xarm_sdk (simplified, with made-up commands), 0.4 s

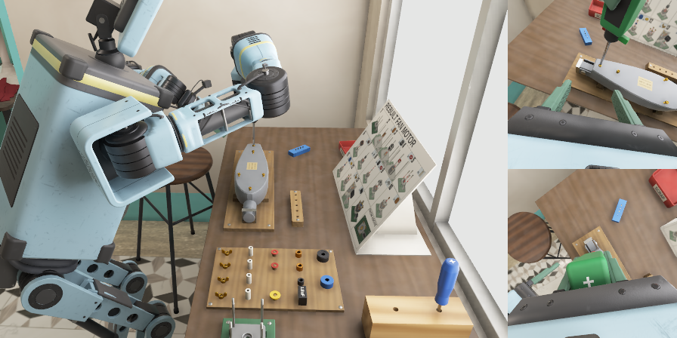R 577 36 222, 28 18 -94, 56 -83 0, 42. L 483 92 130, 66 -33 -68, -45 -89 0, 75. Base. Camera -176 -1043 716, 50 71 -49, 82 -57 0
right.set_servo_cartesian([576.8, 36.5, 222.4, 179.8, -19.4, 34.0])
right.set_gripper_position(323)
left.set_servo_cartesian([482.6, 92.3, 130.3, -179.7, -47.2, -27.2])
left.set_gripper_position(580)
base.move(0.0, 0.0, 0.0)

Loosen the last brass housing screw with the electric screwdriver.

right.set_servo_cartesian([577.6, 36.4, 214.4, 179.9, -19.1, 34.1])
right.set_gripper_position(247)
left.set_servo_cartesian([483.7, 92.4, 129.6, -179.7, -47.1, -27.2])
base.move(0.1, 0.1, 0.0)
